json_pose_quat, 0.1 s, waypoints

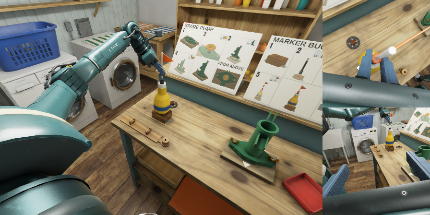R 287 -269 315, 26 96 -7, 96 -24 16, 110. L 611 417 286, 42 -41 -81, -70 -72 0, 16. Base. Head 36 40. Camera 98 50 600, 62 45 -64, 59 -81 0
{"right": {"position": [0.287, -0.269, 0.315], "rotation": [0.371, -0.543, -0.491, -0.571], "gripper": 0.110}, "left": {"position": [0.611, 0.417, 0.286], "rotation": [0.117, 0.881, -0.358, 0.287], "gripper": 0.016}, "base": [0.000, 0.000, 0.000], "head": [0.628, 0.698]}

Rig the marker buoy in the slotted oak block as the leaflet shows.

{"left": {"position": [0.610, 0.416, 0.276], "rotation": [0.114, 0.880, -0.359, 0.289], "gripper": 0.000}, "base": [0.000, 0.000, -0.001], "head": [0.621, 0.698]}
